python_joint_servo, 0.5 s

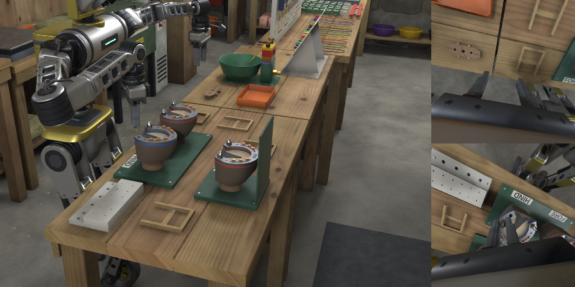R joints 76 63 -64 140 -84 103 -141, 286 -214 1051, 0 0 -100, -59 81 0, 13. L joints 134 95 -121 125 -85 103 28, 300 390 1063, 0 0 -100, -7 -100 0, 60. Torso joints 466. Base. Camera 864 -1457 1653, -23 87 -44, 96 27 2
right.servo_j([1.322, 1.106, -1.122, 2.439, -1.470, 1.803, -2.453])
right.gripper.move(0.013)
left.servo_j([2.347, 1.657, -2.114, 2.185, -1.489, 1.796, 0.483])
left.gripper.move(0.060)
torso.move(0.466)
base.move(0.000, 0.000, 0.000)

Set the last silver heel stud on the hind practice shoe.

right.servo_j([1.269, 1.027, -1.212, 2.446, -1.595, 1.751, -2.727])
right.gripper.move(0.000)
left.servo_j([2.347, 1.658, -2.115, 2.184, -1.490, 1.795, 0.482])
